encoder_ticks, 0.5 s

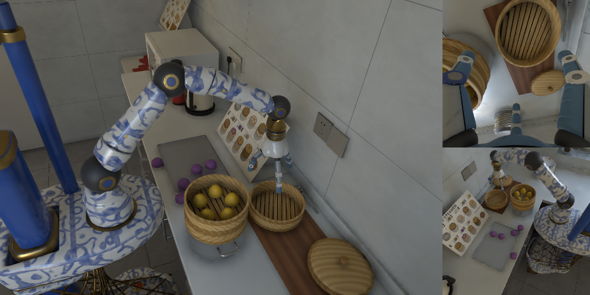R joints -14 40 -33 79 16 65 27, 597 -84 239, 2 -10 -100, 69 -71 8, 142, tips 0 -81 147, 71 41 146, -71 41 147. Torso joints 580. Base. Camera 121 -741 968, 31 72 -62, 93 -37 3
1890,2498,1678,2946,2235,2785,2358,142,0,-81,147,71,41,146,-71,41,147,580,0,0,2048

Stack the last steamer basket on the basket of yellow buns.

1980,2672,1781,2807,2276,2751,2208,142,0,-82,147,71,41,147,-70,41,147,580,0,0,2048
